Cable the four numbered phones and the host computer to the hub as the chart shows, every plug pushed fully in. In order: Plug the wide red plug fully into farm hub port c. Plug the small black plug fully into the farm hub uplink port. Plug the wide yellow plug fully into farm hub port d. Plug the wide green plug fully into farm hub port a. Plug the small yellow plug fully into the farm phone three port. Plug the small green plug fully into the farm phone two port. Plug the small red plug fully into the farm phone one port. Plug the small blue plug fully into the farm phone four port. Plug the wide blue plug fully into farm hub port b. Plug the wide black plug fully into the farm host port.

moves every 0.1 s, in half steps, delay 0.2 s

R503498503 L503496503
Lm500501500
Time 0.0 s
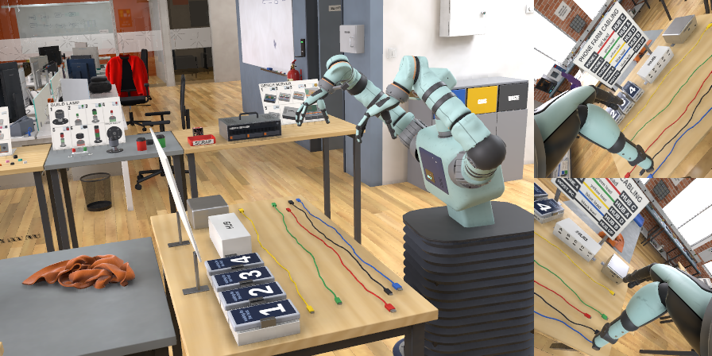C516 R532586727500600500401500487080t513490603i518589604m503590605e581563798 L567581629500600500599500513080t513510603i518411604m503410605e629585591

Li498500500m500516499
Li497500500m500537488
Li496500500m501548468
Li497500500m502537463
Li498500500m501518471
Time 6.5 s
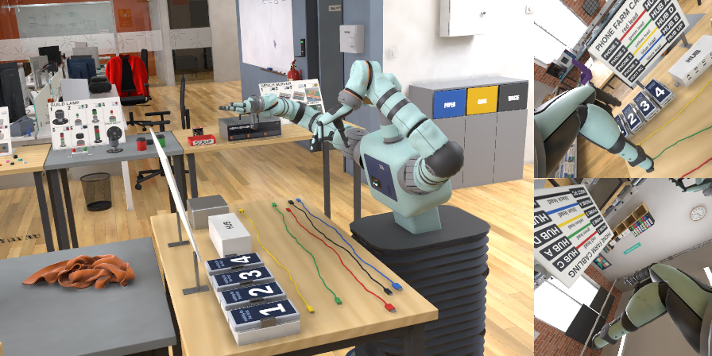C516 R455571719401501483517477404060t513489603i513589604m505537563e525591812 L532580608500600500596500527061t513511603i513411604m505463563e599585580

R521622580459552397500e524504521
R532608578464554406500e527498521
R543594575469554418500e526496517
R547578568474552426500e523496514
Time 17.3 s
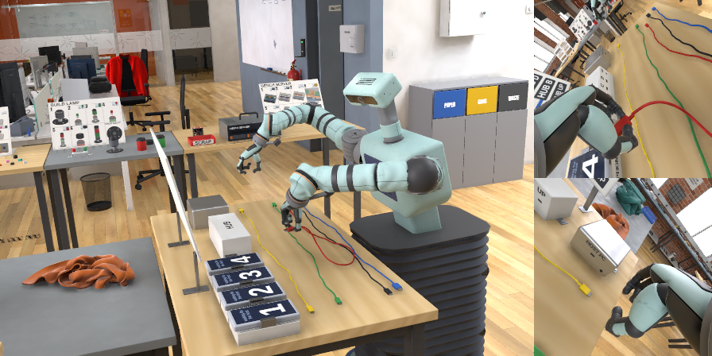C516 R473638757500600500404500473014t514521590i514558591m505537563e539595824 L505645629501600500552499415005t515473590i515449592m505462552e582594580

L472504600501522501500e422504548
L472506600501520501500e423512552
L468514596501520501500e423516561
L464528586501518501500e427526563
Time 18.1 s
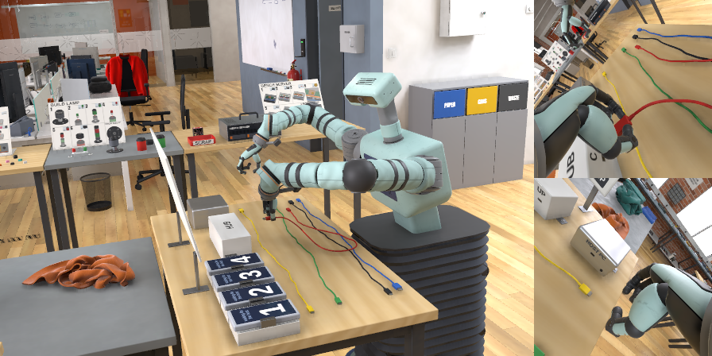C516 R473638757500600500404500473014t514521590i514558591m505537563e540595824 L490653669502600500525499403005t515473590i515449592m505462552e550600602

L496518496
hold
hold
hold
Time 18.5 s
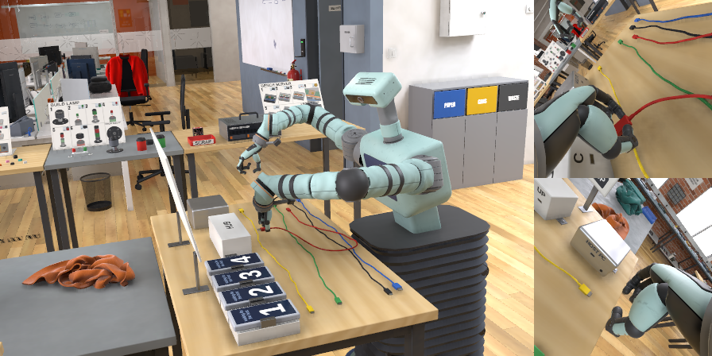C516 R473638757500600500404500473014t514521590i514558591m505537563e540594824 L486662670501600500524500403005t515473590i515449592m505462552e547605604

hold
hold
L503496497
L503496495
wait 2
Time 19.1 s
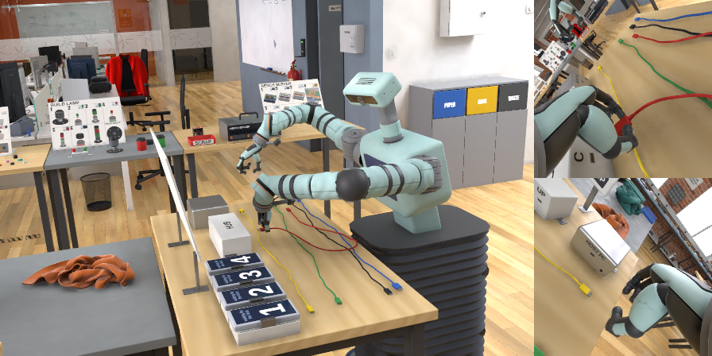C516 R473638757500600500404500473014t514521590i514558591m505537563e540594824 L486662670501600500524500403005t515473590i515449592m505462552e547605604

L503498500
hold
L496498498
L483498493500502500500
L474498491
L468498491
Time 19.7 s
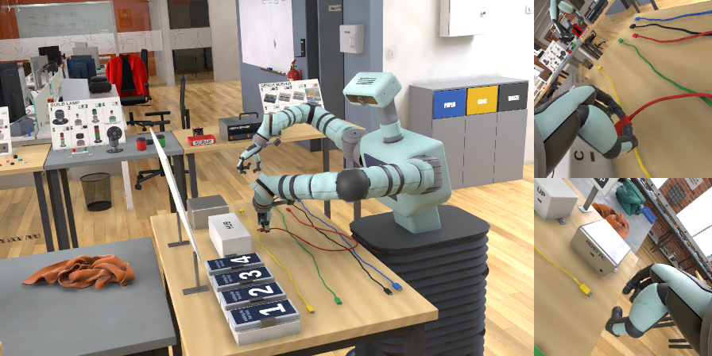C516 R473638757500600500404500473014t514521590i514558591m505537563e540594824 L486662670501600500524500403005t515473590i515449592m505462552e547606604

L471498491
L478498493
L486498494
hold
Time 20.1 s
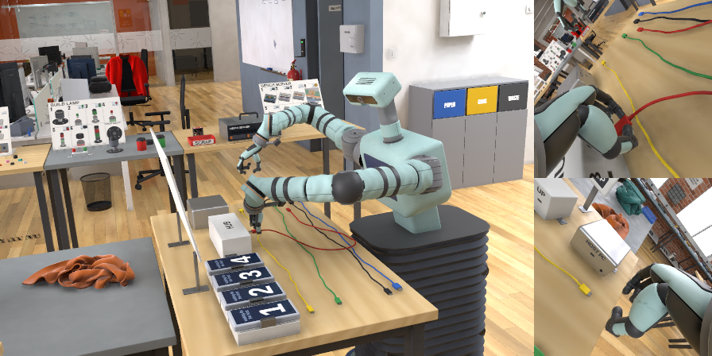C516 R473638757500600500404500473014t514521590i514558591m505537563e540594824 L479662668501600500523500403005t515473590i515449592m505462552e544609608

hold
hold
L500496497501500501500
hold
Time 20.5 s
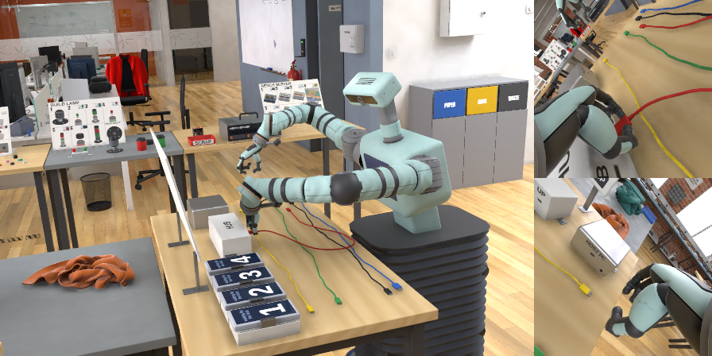C516 R473638757500600500404500473014t514521590i514558591m505537563e540594824 L477662668501600500523500403005t515473590i515449592m505462552e543609609

L500496497
L499496496
L497496497
L499496499e497512505
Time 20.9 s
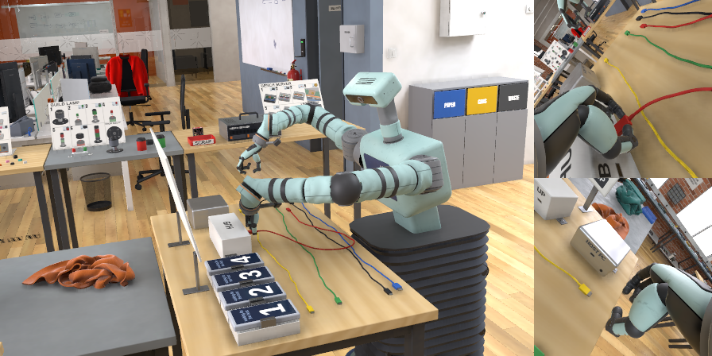C516 R473638757500600500404500473014t514521590i514558591m505537563e540594824 L476662667501600501523500403005t515473590i515449592m505462552e543610609

L499496499e496518504
L497498497e495518507
L497498497
L497496497
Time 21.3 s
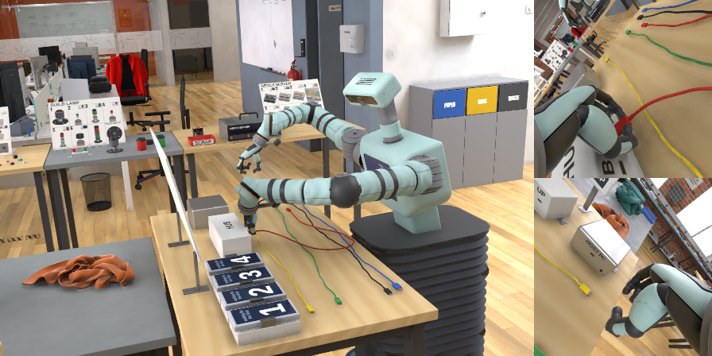C516 R473638757500600500404500473014t514521590i514558591m505537563e540595824 L475662667501600500523500403005t515473590i515449592m505462552e542611610

L496498496
L495496494
hold
hold
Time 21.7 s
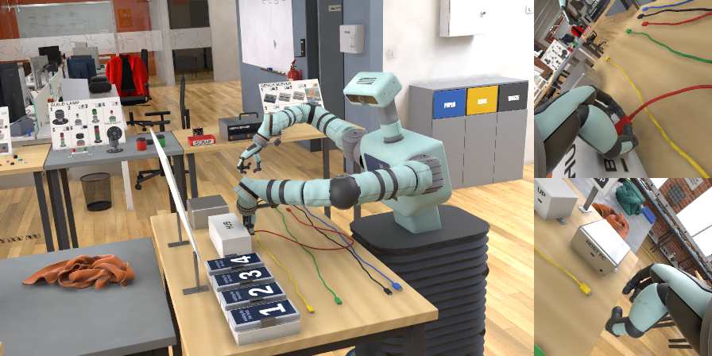C516 R473638757500600500404500473014t514521590i514558591m505537563e540594824 L474662667501600500523500403005t516473590i515449592m505462552e542613611

L499498496
hold
hold
L497498497501500501500t502482490i504518487
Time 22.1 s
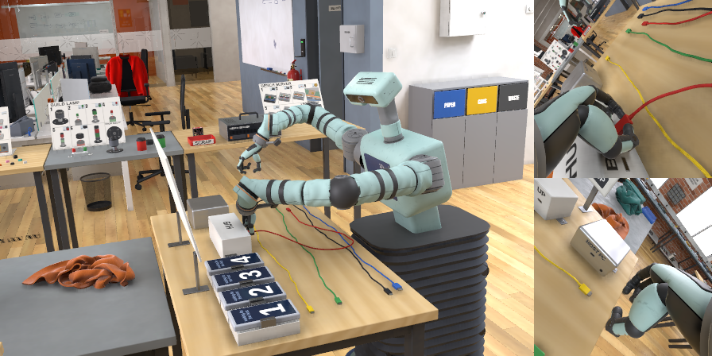C516 R473638757500600500404500473014t514521590i514558591m505537563e539594824 L474662666501600500523500403005t516473590i515449592m505462552e542613611

L496498496i504519487
L495498494t501481490
L493498493503498500500
L492498491
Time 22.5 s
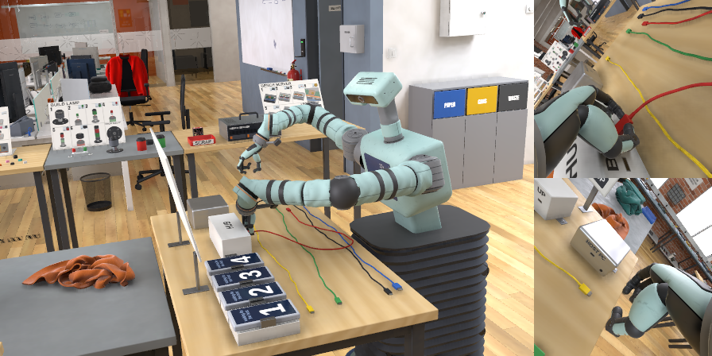C516 R473638757500600500404500473014t514521590i514558591m505537563e539594824 L473662667500600501523501403005t517473590i515449592m505462552e541613611

L492498491
L493498493
hold
hold
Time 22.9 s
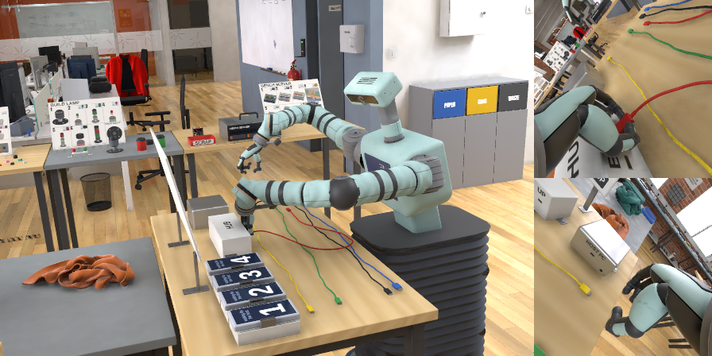C516 R474638757500600500404500473014t514521590i514558591m505537563e539594824 L472662666500600502523502403004t519473591i515449592m505462552e541614612

hold
hold
L499496496t499490495i502511494
L503494497t500501500i500501500
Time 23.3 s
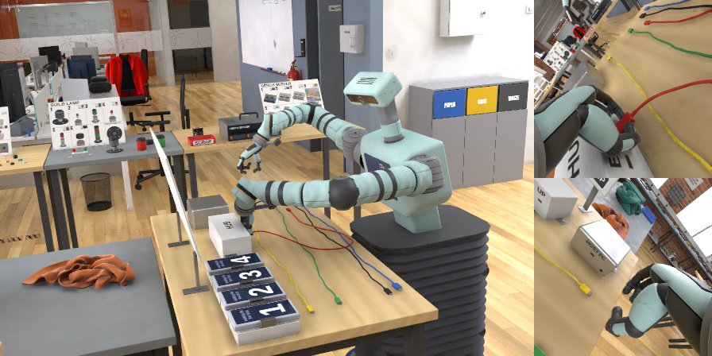C516 R473638757500600500404500473014t514521590i514558591m505537563e539594824 L472662666500600502523502403004t519472591i515449592m505462552e541614612

Li500499500
L503496497t500502500i500498500
Lt500502500i500498500
L506498500t500503500i500497500
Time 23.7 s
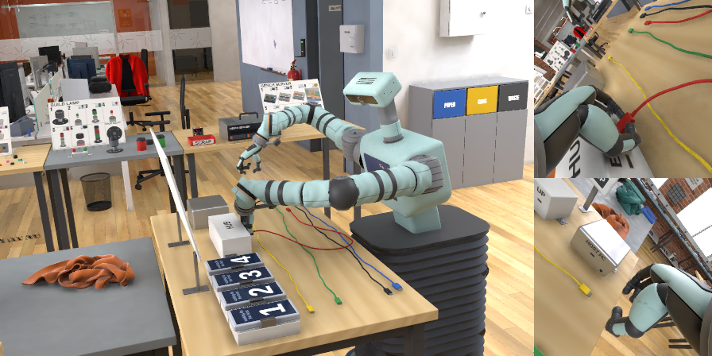C516 R473638757500600500404500473014t514521590i514558591m505537563e539594824 L472662666500600502523502403006t519474591i515448592m505462552e541613612

L510498502
L515498502499498501500t499501500m500500502
L518498502497496500500t498500499i500499499m500501505
L521498503497496500500t497500499i500500499m500502506
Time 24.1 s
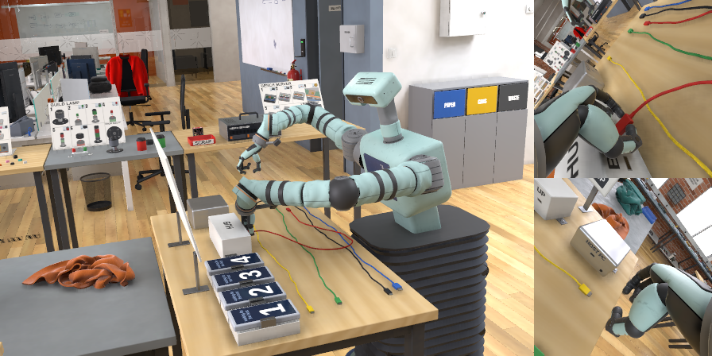C516 R473638757500600500404500473014t514521590i514558591m505537563e540594824 L473662667500600502524502403010t519476591i515445592m505462552e542613611

L520500504500496500500t497500500m500501506
L514500504m500500505
L508498500
Lt499500500m500500502
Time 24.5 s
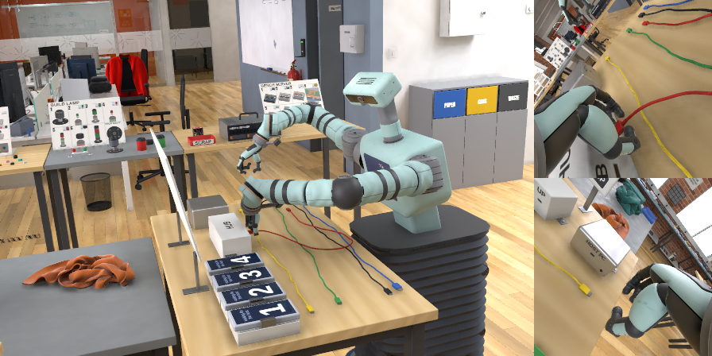C516 R473638757500600500404500473014t514521590i514558591m505537563e540594824 L477663667500600500527501404009t516476591i515445591m505464559e543612608

hold
Lt500497499i500503500m500500501
Lt500495500i500505500
hold
Li501505500
Li501505500
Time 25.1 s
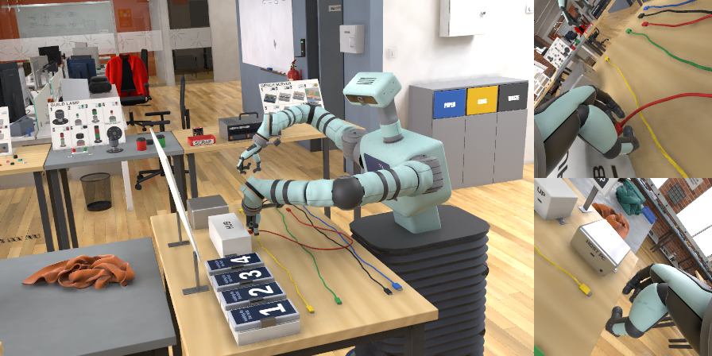C516 R473638757500600500404500473014t514521590i514558591m505537563e540594824 L477663668500600501527501404006t515474590i515447592m505464562e544612608

Lt500499500i501505500
Lt500498500i500505500
Lt500497500i500505500
Lt500496500i501505500
